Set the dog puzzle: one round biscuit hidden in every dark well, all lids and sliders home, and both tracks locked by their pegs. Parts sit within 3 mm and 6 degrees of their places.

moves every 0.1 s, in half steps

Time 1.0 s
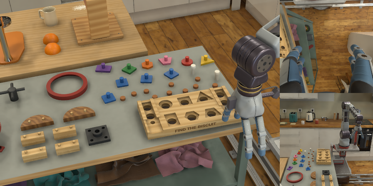C539 R558714460500600500527500404126t518426647i518574647m482574647r482426647e638629506

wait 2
B500499500
B500497500
B500496500
B500495500
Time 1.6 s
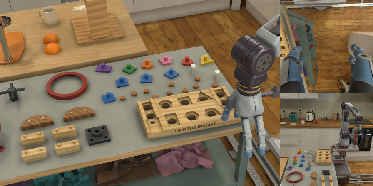C539 R558714461500600500527500404126t518426647i518574647m482574647r482426647e638629507

B500494500
B500492500
B500491500
B500491500
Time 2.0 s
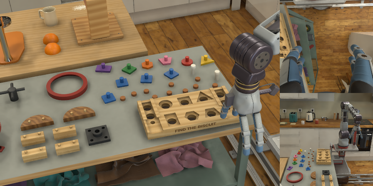C539 R557714464500600500527500404126t518426647i518574647m482574647r482426647e637629510

B500491500
B500490500
B500489500
B500488500
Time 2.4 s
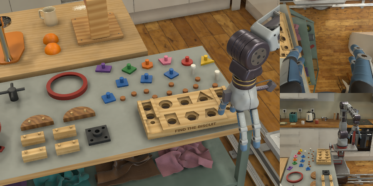C539 R556714468500600500527500404126t518426647i518574647m482574647r482426647e636629513

B500489500
B500489500
B500489500
B500489500
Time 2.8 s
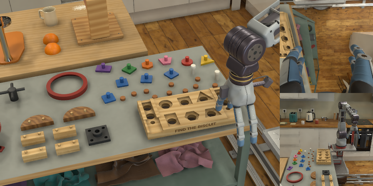C539 R555714472500600500527500404126t518426647i518574647m482574647r482426647e635629518

B500490500
B500491500
B500491500
B500492500
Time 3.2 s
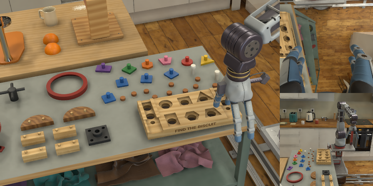C539 R554714476500600500527500404126t518426647i518574647m482574647r482426647e634629522

B500493500
B500495500
B500496500
B500497500
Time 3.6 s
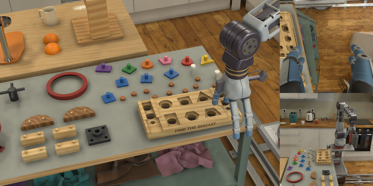C539 R553714478500600500527500404126t518426647i518574647m482574647r482426647e633629524

hold
hold
hold
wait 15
R497500503t500503500i500497500m500497500r500503500
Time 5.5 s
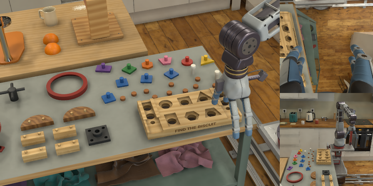C539 R553714479500600500527500404126t518426647i518574647m482574647r482426647e633629524

R492500506500502500500t500506500i500494500m500494500r500506500
R479500516499506501500t500509500i500491500m500491500r500509500
R466502528499512501500t500510500i500490500m500490500r500510500
R451502547500516503500t500509500i500490500m500490500r500510500
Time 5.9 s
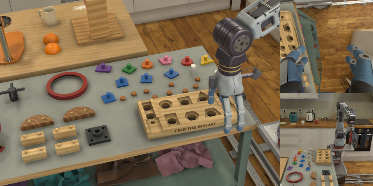C539 R548714483500600500521500402108t518438647i518562647m482562647r482438647e632629523

R440506562499520504500t500507500i500490500m500490500r500510500
R433510574500522506500t500505500i500489500m500489500r500511500
R434514583500524506500t500505500i500489500m500489500r500511500
R437516589502524504500t500506500i500489500m500489500r500511500
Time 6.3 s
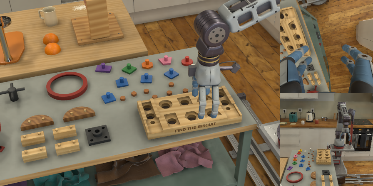C539 R535716498497600499506499400088t518445647i518549647m482549647r482451647e627628521

R442518594500524506500t500507500i500489500m500489500r500511500
R450524595503524506500t500508500i500489500m500489500r500511500
R455526598503522506500t500509500i500489500m500489500r500511500
R460530599503522506500t500509500i500489500m500489500r500511500
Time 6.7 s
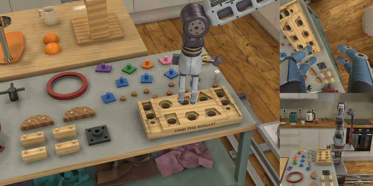C539 R524721518494600500490500401064t518456647i518536647m482536647r482464647e619629520

R465530602502522504500t500509500i500494500m500494500r500506500
R474532601502522504500t500509500i500495500m500495500r500506500
R478534603503520506500t500509500i500495500m500495500r500505500
R484536602503520506500t500505500
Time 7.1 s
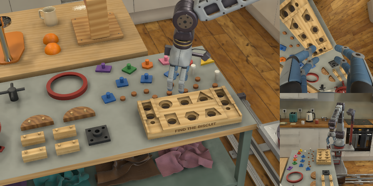C539 R519728539491600502475499403046t518467647i518529647m482529647r482471647e612629523

R488540601503520506500t500506500
R495540602503520503500t500503499i500496499m500496499r500504499
R499542603503518503500t500507498i500491497m500491497r500509497
R504544602503518503500t500502500i500501500m500501500r500499500
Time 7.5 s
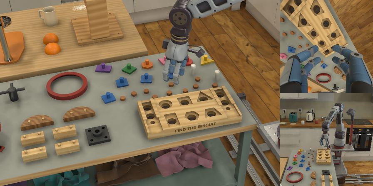C539 R518736560489599504462499407034t518473646i518523645m482523645r482477645e605631528

R508544600504518504500i500503501m500503501
R515546599504518504500i500505501m500505501r500495501
R518548598503518503500
R522548597503518503500
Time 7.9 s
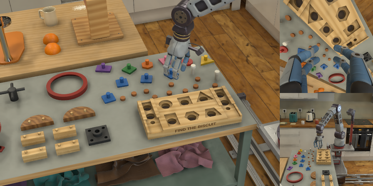C539 R520746580488599507451500413039t518472647i518527647m482527647r482473647e599633535

R525548594503518503500
R529546590503516503500
R528546581503514503500
R525536564503512503500
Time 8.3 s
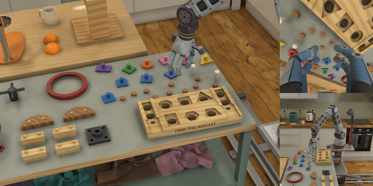C539 R526755598486599509442499419039t518472647i518528646m482528646r482473646e595636545

R520528546501510501500
R514516529503506500500
R506508517
hold
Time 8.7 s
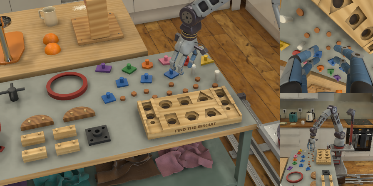C539 R528758603486598511439500421039t518472647i518528646m482528646r482473646e594638549

hold
hold
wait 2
R500504497t500504500i500497500m500497500r500503500
R500512494t500506500i500495500m500495500r500505500
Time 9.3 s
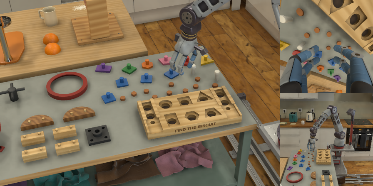C539 R528759603486598511439500421036t518475647i518526646m482526646r482474646e594638549

R500526492
R500538489t500503499i500496499m500496499r500504499
R500550486t500508498i500488497m500488497r500512497
R498556485t500499500i500499500m500499500r500501500
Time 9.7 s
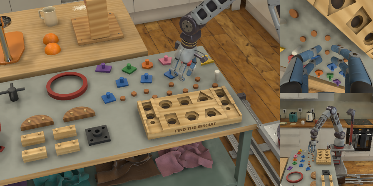C539 R528767601487598511439500421020t518482646i518518645m482518645r482482645e590639550

R500560489t500498501i500502501m500502501r500498501
R500558494
R500554497
R499544499
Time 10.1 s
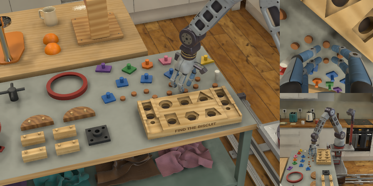C539 R528779599487599511439500421027t518478647i518522646m482522646r482478646e584643554

R500530500
R500518500
hold
R500502500
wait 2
Rt500504500i500497500m500497500r500503500
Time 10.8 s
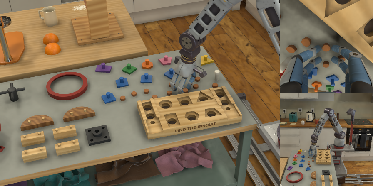C539 R528782599487599511439500421027t518478647i518522646m482522646r482478646e582645556

Rt500505500i500496500m500496500r500504500
Rt500506500m500496500r500505500
Rt500506500i500496500m500495500r500505500
Rt500505500i500496500m500496500r500505500
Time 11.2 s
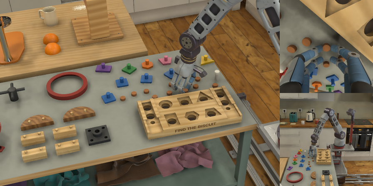C539 R528782599487599511439501421019t518483647i518518647m482517646r482484646e582645556

Rt500501499i500501500m500495500r500504500
Rt500504498i500496499m500498499r500502499
Rt500507497i500491497m500494497r500506497
Rt500510496i500487495m500490495r500510495
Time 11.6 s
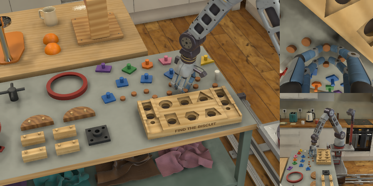C539 R528782599487599511439500421017t518485646i518517646m482511645r482489645e582645556

Ri500486495r500509496
Rt500509497m500494498
hold
hold
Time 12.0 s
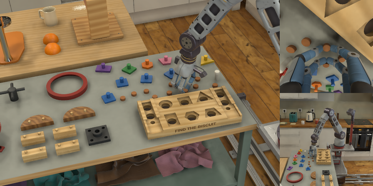C539 R528782599486598511439500421016t518485646i518517646m482507643r482494643e582645556

R500494500
R501484499
R498466493
R498452482
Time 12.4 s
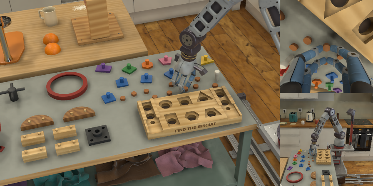C539 R528777598486598511439500421016t518485646i518517646m482507643r482494643e584643555

R494446462
R494454442
R489472424
R490488417
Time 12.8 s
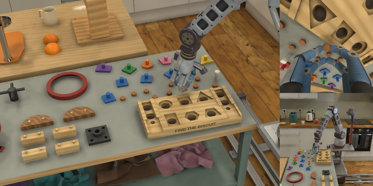C539 R526769586486598511439500421016t518485646i518517646m482507643r482494643e589638546

R492500424
R494504439
R494506462
R498508482
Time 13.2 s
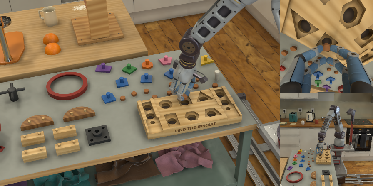C539 R525770575486598511439501421016t518485646i518517646m482507643r482494643e590637540

R498508496
hold
hold
R500500500
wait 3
R503508500
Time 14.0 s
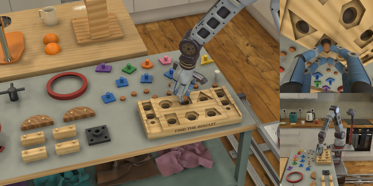C539 R525771575486598511439500421016t518485646i518517646m482507643r482494643e589637540

R503514500
R501516501
R500510500
R500506500
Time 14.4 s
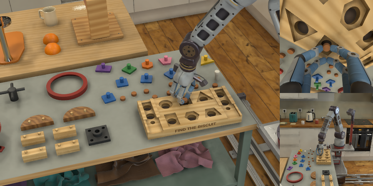C539 R525774575486598511439500421016t518485646i518517646m482507643r482494643e587638541

hold
hold
hold
Rt500505499i500493498m500499500r500502500
Rt500499500i500499500m500499500r500501500
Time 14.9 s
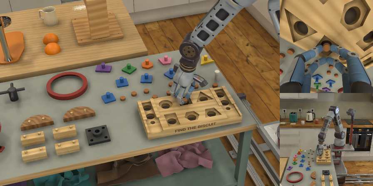C539 R525774575486598511439500421016t518485647i518517646m482507643r482493643e587638541

Ri500501500m500501500r500499500
hold
Rt500500499i500501500m500501500r500499500
Rt500499500i500501500m500502500r500498500
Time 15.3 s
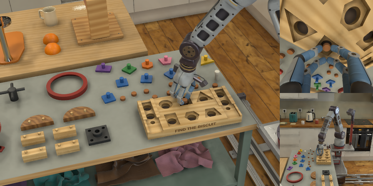C539 R525774575486598511439500421020t518483647i518519646m482508643r482492643e587638541

Rt500496500i500503500m500504500r500496500
Rt500497500m500503500r500497500
Rm500506501r500494501
Rm500507502r500493502
